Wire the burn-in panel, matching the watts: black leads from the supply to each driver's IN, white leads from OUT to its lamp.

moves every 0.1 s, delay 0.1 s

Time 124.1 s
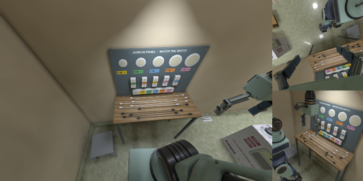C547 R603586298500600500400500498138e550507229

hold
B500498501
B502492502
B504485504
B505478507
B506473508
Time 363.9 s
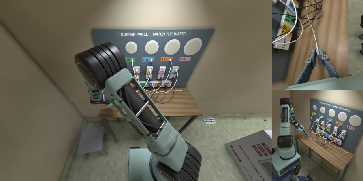C547 R473658363542578545538530413012e479531299

R504511489
R501512496500499500500
R500509499500499500500
R501505500
hold
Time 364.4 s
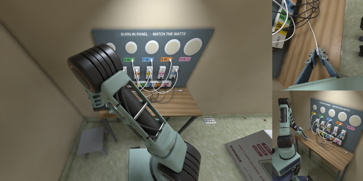C547 R475663358541578547543529414012e477531296

R500500500
hold
R499500500500500500510
R500500500500500500509
R500500500
hold
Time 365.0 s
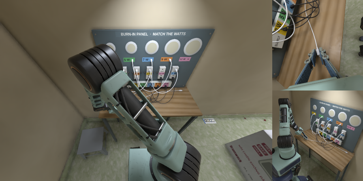C547 R475663358541578547543529414020e477531296

R499498500
R498492497
R496485495
R496482495497500503500
R497484497494499506500
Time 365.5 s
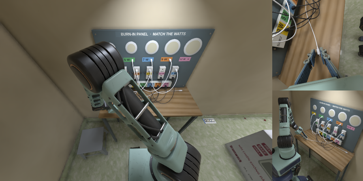C547 R474660357541578547543529414021e479529294

R499489499492499509500
R500494500491498510500
R501497502490498511500
R502498502489498512500
R502499503489498512500
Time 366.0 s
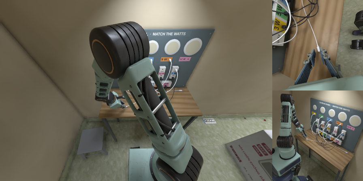C547 R474654356525590535541523412021e493520297

R502499503489497512500
R501500503489497513500
R502500503489498513500
R502500503489498513500
R502501503488497513500
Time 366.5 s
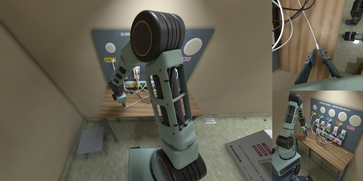C547 R475654358502599516540514410021e513517306

R502501503488497513500
R502501503488497513500
R502500503489497513500
R502500503489498513500
R502500502491498511500
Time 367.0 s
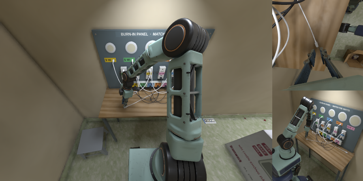C547 R476654359478597494543504410021e535524319

R501500501493499508500
hold
hold
R500500500
hold
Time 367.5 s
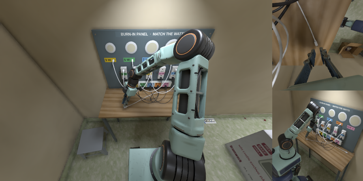C547 R476654360466593483544500410021e545531324

hold
hold
R502506501500502500500
R504512502500504500503
R506518502500506500500
R506520503500507500500
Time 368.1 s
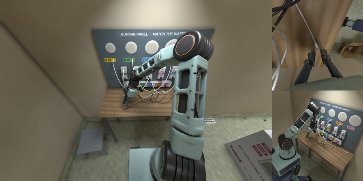C547 R477657360466593485540500408024e546532325

R504519502
R501514501
R499507500
R500502500
hold
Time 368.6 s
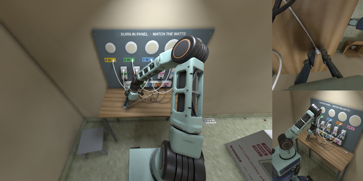C547 R479665361465593486536500407024e546536328

R500500500500500500476
hold
R500500500
hold
hold
hold
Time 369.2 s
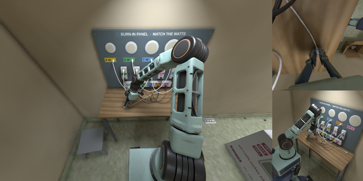C547 R479665361465593486536500407011e546536328

hold
hold
R501493499
R503485497500501500500
R507476493500504500500
R513470490500508499500
